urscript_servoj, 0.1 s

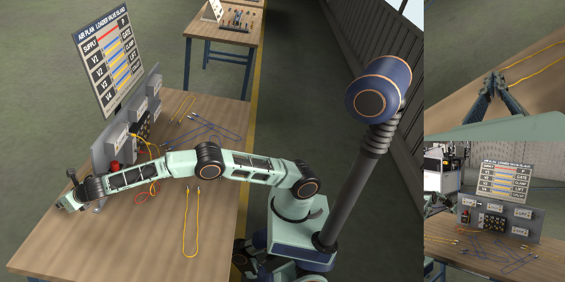R joints -22 67 -8 47 -39 36 67, 861 150 22, 68 -26 -69, -35 -94 1, 2. Torso joints 297. Base. Camera 290 886 955, 6 -81 -59, -98 -15 11
servoj([-0.3875, 1.1668, -0.1408, 0.8182, -0.6746, 0.6310, 1.1714])
rq_move(251)
set_torso([0.297])
set_base([0.000, 0.000, 0.0000])

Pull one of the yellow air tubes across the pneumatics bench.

servoj([-0.3975, 1.1449, -0.1397, 0.8275, -0.6718, 0.6476, 1.1678])
rq_move(255)
